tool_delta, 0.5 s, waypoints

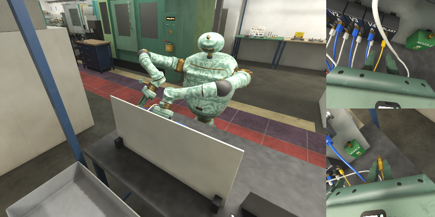R -152 512 889, -58 77 -28, -43 0 90, 15. L -42 575 728, -37 76 -54, -83 0 56, 31. Base. Camera 701, -1 52 86, 100 1 0

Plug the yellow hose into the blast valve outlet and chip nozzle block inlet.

R469450547525500471485 L459438401518499479500 B500500500
